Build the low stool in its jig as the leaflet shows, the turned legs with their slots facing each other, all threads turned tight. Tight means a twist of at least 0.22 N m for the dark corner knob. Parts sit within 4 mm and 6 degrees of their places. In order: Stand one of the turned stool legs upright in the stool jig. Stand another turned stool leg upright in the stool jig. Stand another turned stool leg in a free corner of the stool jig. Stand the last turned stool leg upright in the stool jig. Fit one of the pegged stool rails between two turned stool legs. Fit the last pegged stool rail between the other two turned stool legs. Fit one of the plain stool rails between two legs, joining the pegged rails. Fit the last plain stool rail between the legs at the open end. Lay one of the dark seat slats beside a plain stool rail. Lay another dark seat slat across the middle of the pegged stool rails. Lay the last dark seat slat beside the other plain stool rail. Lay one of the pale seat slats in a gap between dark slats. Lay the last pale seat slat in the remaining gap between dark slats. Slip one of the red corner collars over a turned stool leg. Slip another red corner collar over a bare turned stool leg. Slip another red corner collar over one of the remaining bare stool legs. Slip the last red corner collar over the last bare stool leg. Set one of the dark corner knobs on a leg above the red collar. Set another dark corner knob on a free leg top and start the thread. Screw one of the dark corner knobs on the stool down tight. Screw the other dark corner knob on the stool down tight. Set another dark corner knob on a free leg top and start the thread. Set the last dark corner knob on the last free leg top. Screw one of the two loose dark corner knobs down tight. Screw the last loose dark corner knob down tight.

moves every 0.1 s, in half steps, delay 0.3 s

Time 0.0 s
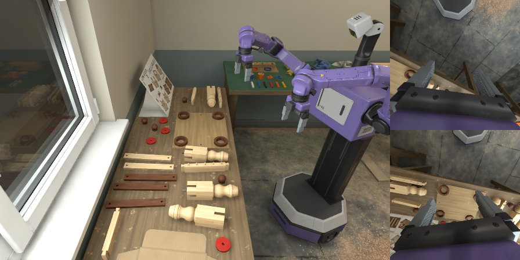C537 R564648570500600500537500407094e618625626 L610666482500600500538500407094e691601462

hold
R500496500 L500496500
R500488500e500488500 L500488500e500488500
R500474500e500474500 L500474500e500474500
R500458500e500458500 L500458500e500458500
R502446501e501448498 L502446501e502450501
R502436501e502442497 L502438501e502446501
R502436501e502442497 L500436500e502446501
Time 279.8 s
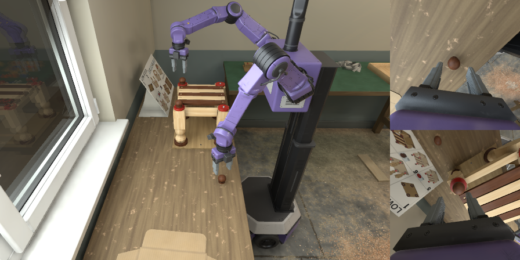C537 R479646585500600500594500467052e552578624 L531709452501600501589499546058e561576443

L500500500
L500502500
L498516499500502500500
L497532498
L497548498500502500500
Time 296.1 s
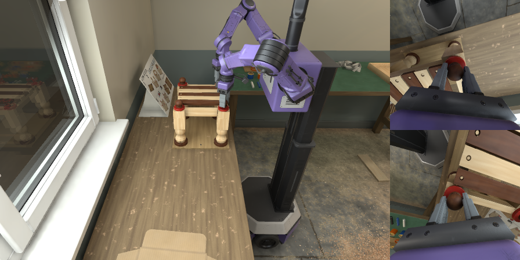C537 R537661584500600500407500463037e575578653 L536661519498600500447499415036e561573446

R503504499500634500500 L500504500501648498500
R503504499500634500500 L497504501501648498500e477560479
R502504501498634499500 L499504502501648498500
R500504500498634499500e502490492 L499504502500648500500e479556488
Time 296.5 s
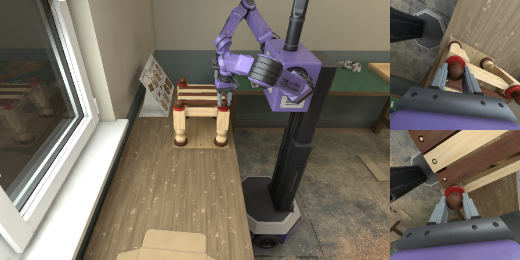C537 R537661584500600500408500539037e575577653 L536661519499600501401499485036e557583441

R501504498498634499500 L500504500500648500500
R501504498498634499500 L500504500500648500500e483552494
R501504498498632499500 L500502500500648500500
R501504498498632499500 L500502500500648500500e484554495
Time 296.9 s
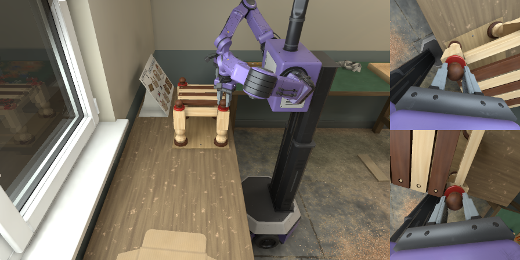C537 R537661584500600500461500592037e576576652 L536662519500600501424499565036e553592438

R501504498498634499500 L500502500500648500500
R501504498498634499500 L500502500500648500500
R501504498500634500500e505486489 L500502500500648500500e486548503
R500504500500634500500 L500502500500648500500
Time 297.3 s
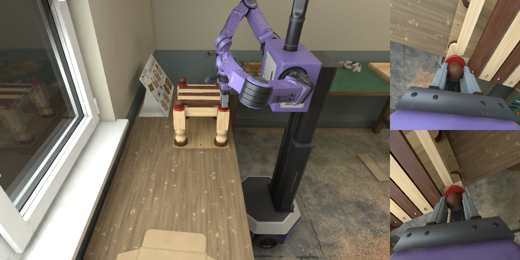C537 R537661584500600500536500593037e576574651 L536662519501600501499499600036e551600437

R500504500500634500500 L500502500500646500500
R498504499500634500500 L500502500500646500500e489552507
R500504500500634500500 L499502502500646500500
R500504500500626500500e507482485 L499502502500640500500
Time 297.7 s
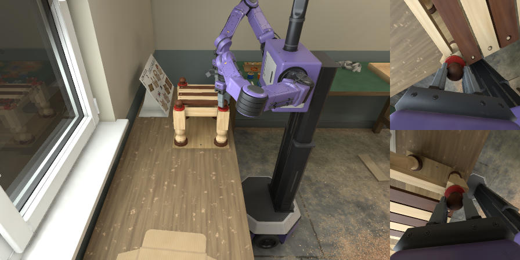C537 R537661584500600500591500541037e577571649 L536662519501600500575499566036e548608437

R500504500500592500500 L499502502500600500500
hold
hold
hold
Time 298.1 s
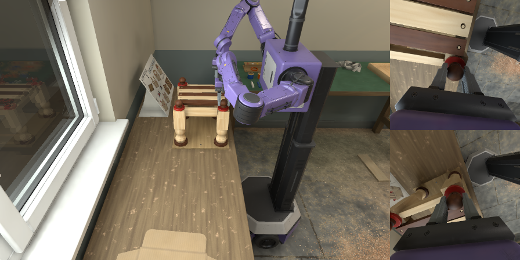C537 R537661584500600500595500468037e578569647 L536662519501600498599499489036e547616438

hold
L500502500502500501500
hold
hold
hold
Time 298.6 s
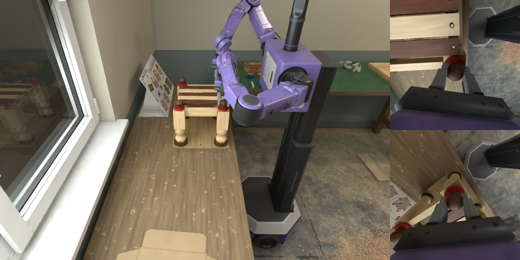C537 R537661584500600500590500455037e578568646 L536662519501600498597499474036e546618438

R500500500
hold
hold
hold
R500500500500500500511 L499502502500500500512
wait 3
R500500500500482500500 L501500498500482500500
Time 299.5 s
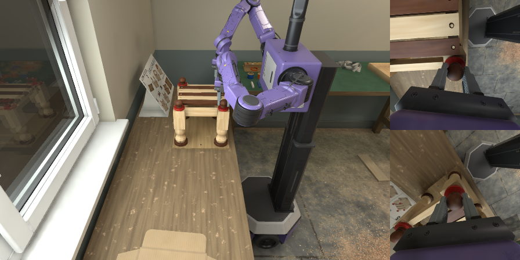C537 R537661584500600500589500455037e578568646 L536662519501600498597499474047e547619438

R500502500500438500500 L501498498501438503500
R500502500500394500500 L500498500501396503500e506464494
R500502500500368500500 L500498500501370503500
R500500500500356500500 L500500500500362500500
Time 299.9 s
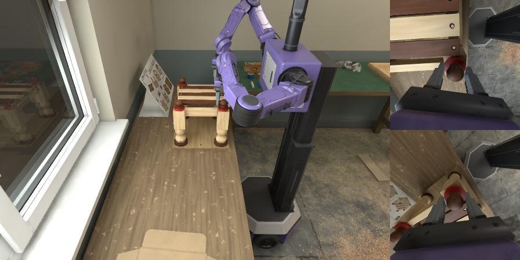C537 R537661584500600500590500457048e578568646 L536662519501600498597499476048e546619438

R500500500500354500500 L500500500500360500500e508454498
R500500500498352499500 L500498500499358502500
R500500500500352500500 L500498500501358503500e510460499
R500498500500352500500 L500498500501358503500
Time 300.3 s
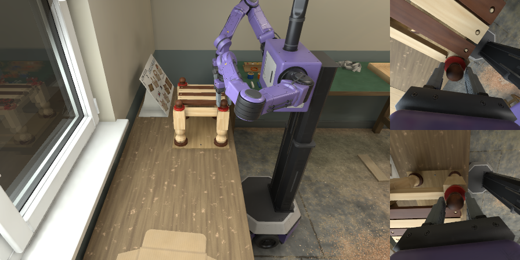C537 R537662584500600500597500523048e577571648 L536662519500600499591500541048e548611437

R502498501500352500500 L500500500502358501500
R500498500500352500500 L500498500500358500500e512454503
R500500500498352499500 L500498500500358500500
R500500500498352499500 L500498500499358502500e513454506
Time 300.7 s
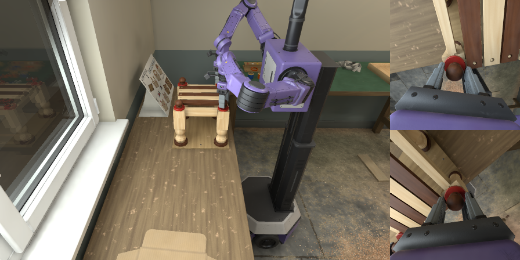C537 R537662584500600500545500589048e576573650 L536662519500600499532501595048e549604437

R500500500498352499500 L500498500499358502500
R500498500499352502500e500504504 L500500500500358500500
R500498500500354500500 L500498500500358500500e517452510
R500498500500354500500 L501498498500358500500
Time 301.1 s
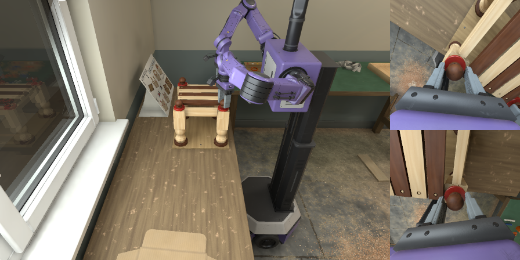C537 R537661584501600500461500592048e575576652 L536662519500600499451501587048e551596438

R500500500500352500500 L501498498500358500500e521450515
R500500500498352499500 L500500500500358500500
R500500500498352499500 L500500500500358500500e524448522
R500498500500352500500 L500498500499358502500
